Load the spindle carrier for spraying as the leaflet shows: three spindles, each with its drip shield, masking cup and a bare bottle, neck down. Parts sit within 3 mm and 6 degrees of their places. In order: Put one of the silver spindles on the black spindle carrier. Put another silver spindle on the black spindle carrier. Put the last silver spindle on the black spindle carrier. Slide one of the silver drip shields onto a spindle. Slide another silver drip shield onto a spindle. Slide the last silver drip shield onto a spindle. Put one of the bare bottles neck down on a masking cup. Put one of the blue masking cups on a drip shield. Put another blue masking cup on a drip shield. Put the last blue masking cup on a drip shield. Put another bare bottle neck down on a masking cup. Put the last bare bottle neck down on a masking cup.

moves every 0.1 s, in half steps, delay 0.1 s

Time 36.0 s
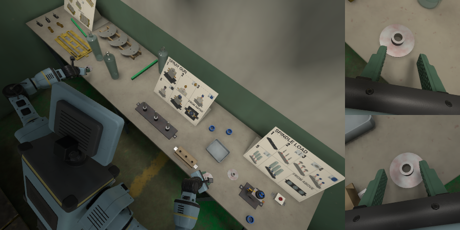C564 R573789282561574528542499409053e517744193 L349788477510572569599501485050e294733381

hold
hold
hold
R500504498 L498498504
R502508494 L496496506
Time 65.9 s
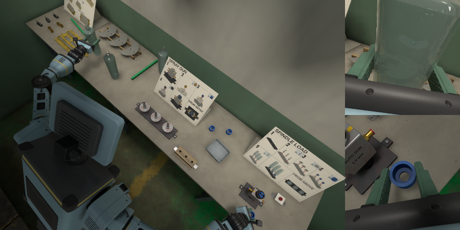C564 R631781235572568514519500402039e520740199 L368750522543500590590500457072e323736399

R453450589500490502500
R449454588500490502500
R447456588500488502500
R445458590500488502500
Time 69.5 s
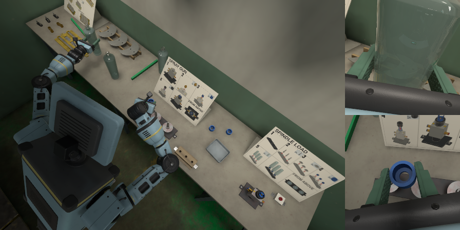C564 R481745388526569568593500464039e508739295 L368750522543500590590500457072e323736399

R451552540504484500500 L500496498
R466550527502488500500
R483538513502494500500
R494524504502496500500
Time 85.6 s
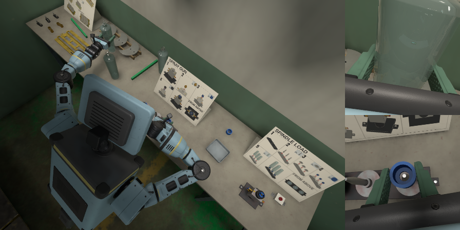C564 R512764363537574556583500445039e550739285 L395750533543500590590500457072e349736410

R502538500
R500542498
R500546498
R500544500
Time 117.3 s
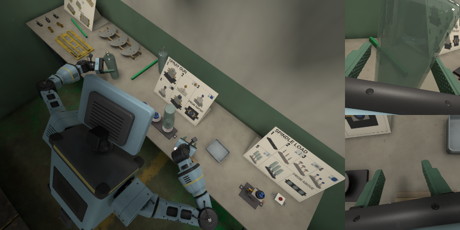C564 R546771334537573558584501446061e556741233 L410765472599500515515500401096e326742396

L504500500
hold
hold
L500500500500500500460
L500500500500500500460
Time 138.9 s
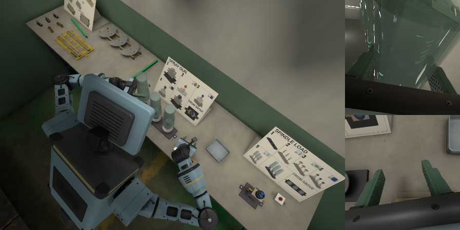C564 R546771334537573558584501446061e556740232 L476730397595483473527500596072e347740409

L498502502498500500500
L496504502498500498500
L496506504
L498508502
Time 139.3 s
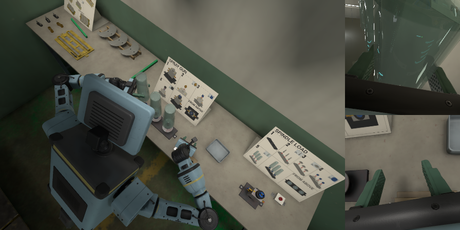C564 R546771334537573558584501446061e556740232 L476731397595482473527500596072e347741409

L500508500
L500508498498500500500
L500508500
L500510500
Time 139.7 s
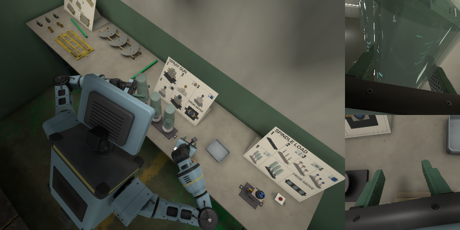C564 R546771334537573558584501446061e556740232 L475733398595481473527501596072e346742408

L500510498
L500510498
L500508498
L500508500
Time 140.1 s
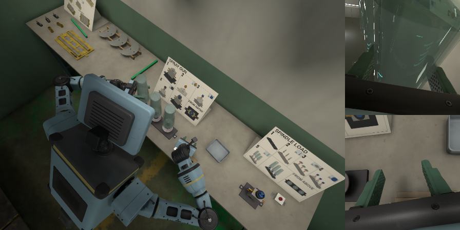C564 R546771334537573558584501446061e556740232 L476736397595482473527501596072e347743408

L500508500
L500510500
L500508500
L500508500
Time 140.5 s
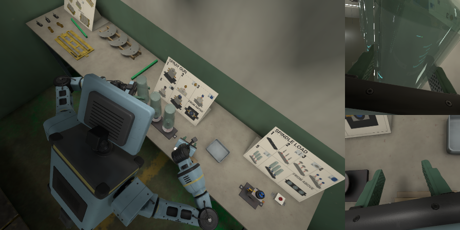C564 R546771334537573558584501446061e556740232 L476738398595482473527501596072e347745408

L500510500
L500510500
L500508498
L500508498
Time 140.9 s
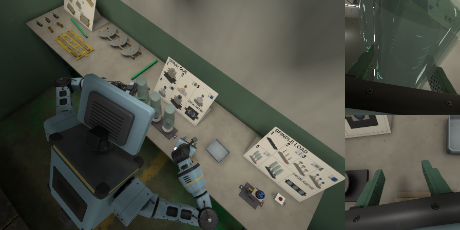C564 R546771334537573558584501446061e556740232 L475741398595482473527501596072e347746408

L500510498
L500510500
L500508500
L500508498
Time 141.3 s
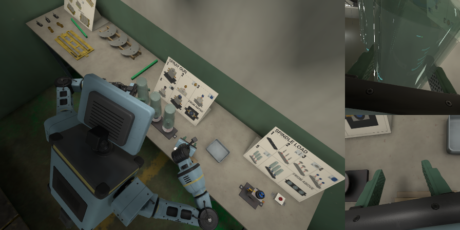C564 R546771334537573558584501446061e556740232 L475743398595482473527501596072e347747408

L500510498
L500510500
L500510500
L500508500
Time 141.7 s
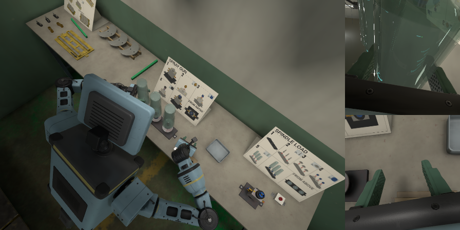C564 R546771334537573558584501446061e556740232 L475746398595481473527501596072e347748408

L500508500
L500510500
L500510498
L500508498
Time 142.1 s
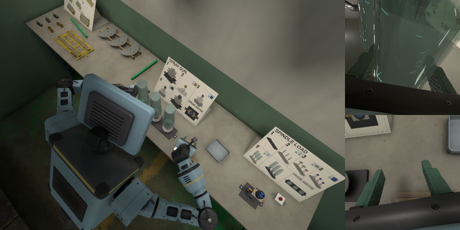C564 R546771334537573558584501446061e556740232 L475748398595482473527501596072e347749407

L500508500
L500512500
L500498500
hold
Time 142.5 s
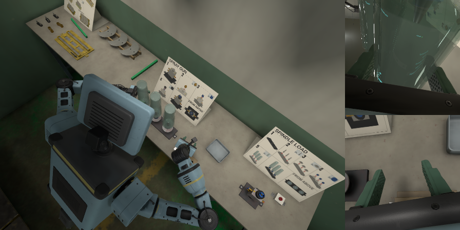C564 R546771334537573558584501446061e556740232 L475749397594481473527500596072e347750407

hold
hold
hold
hold
L500500500500500500521
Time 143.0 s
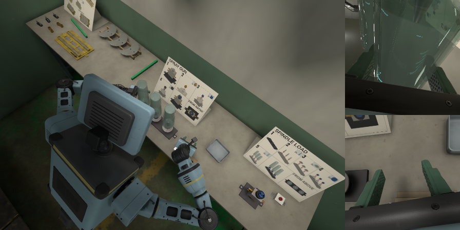C564 R546771334537573558584501446061e556740232 L475749397595481473527501596072e347750407

hold
hold
hold
L498502502
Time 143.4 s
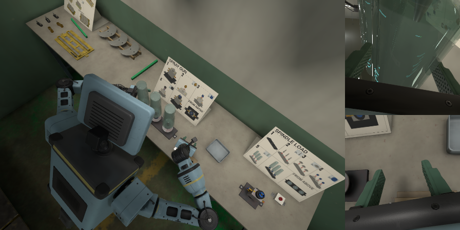C564 R546771334537573558584501446061e556740232 L475748397595481473527501596093e347750407

L490502503
L479504506
L465508509
L455510514
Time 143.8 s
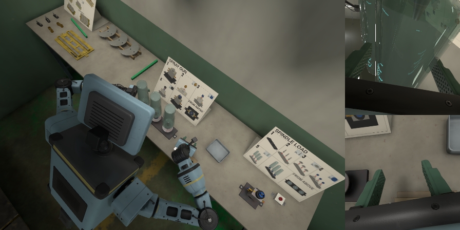C564 R546771334537573558584501446061e556740232 L473749398595481473527501596093e345749406

L449510516
L445512516
L442514517502504502500
L444516528502508504500
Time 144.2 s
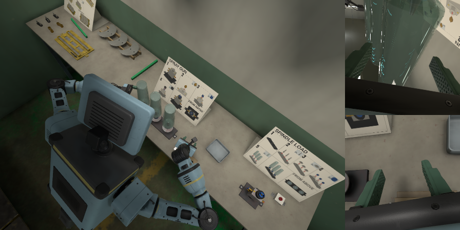C564 R546771334537573558584501446061e556740232 L462751401595482473527501596093e336745403

L446518544502514504500
L447518556502514506500
L443510564502510506500
L435498565502502502500
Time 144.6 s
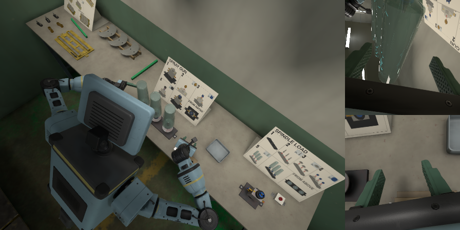C564 R546771334537573558584501446061e556740232 L450755410593486465535501594093e331741400

L429488557500492496500
L432484543497486492500
L449488530497488492500
L470492520498490494500
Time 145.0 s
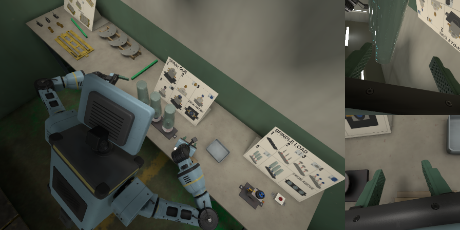C564 R546771334537573558584501446061e556740232 L435753422594484469531501595093e325737395

L489498509
hold
hold
hold
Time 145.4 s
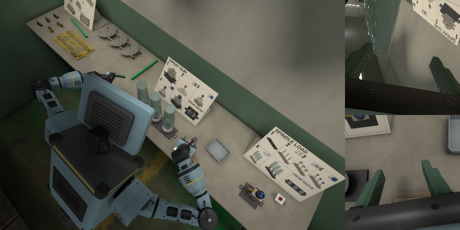C564 R546771334537573558584501446061e556740232 L431753424595481473527501596093e323736394

hold
hold
hold
hold
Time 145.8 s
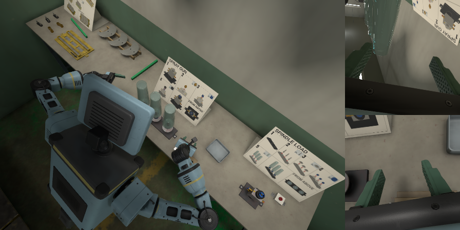C564 R546771334537573558584501446061e556740232 L431753424595481473527501596093e323736394

hold
hold
hold
hold
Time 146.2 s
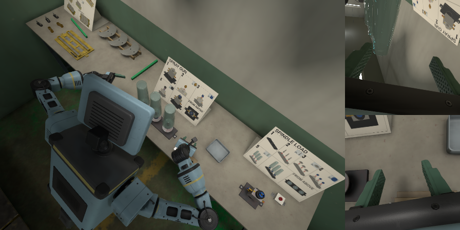C564 R546771334537573558584501446061e556740232 L431753424595481473527501596093e323736394

done
